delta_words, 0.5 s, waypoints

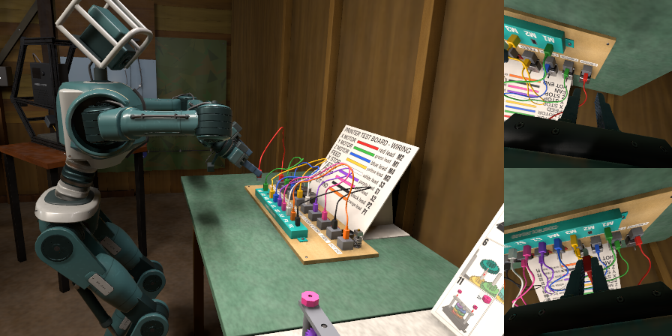R 27 343 1258, 76 62 19, -26 2 97, 13. L -8 307 1414, 69 70 17, -25 1 97, 26. Base. Camera 467, 1 25 97, 100 -3 0

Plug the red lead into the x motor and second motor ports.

R right 36 down 33 away 22 tipaway 0 close 13 L left 40 up 33 away 59 tipaway 0 B501500500
